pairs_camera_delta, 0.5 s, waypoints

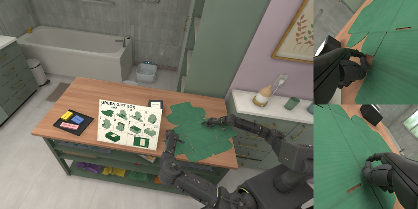R 417 182 1398, -17 65 74, -79 -54 29, 0, tips 27 65 80, 23 97 100, 5 34 54, -8 31 50, -19 32 46. L 101 252 1286, -12 66 75, -13 73 -67, 0, tips 27 -65 79, 24 -92 102, 5 -34 54, -8 -32 49, -18 -31 46. Base. Camera 1074, 8 -71 -70

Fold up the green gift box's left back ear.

R: position x=-1 y=+6 z=+6 rotation rx=-1.0 ry=+0.8 rz=-1.2 thumb thumb_x=+0 thumb_y=+0 thumb_z=+0 index index_x=+2 index_y=-8 index_z=+3 middle middle_x=+0 middle_y=+0 middle_z=+1 ring ring_x=+0 ring_y=+0 ring_z=+1 little little_x=+0 little_y=+0 little_z=+0 | L: position x=+11 y=-5 z=+4 rotation rx=-0.1 ry=+0.0 rz=+0.0 thumb thumb_x=+0 thumb_y=-1 thumb_z=+0 index index_x=+0 index_y=+0 index_z=+0 middle middle_x=+0 middle_y=+0 middle_z=+0 ring ring_x=+0 ring_y=+0 ring_z=+0 little little_x=+0 little_y=+0 little_z=+0 | base forward=+0 left=+0 turn_left=+0.0
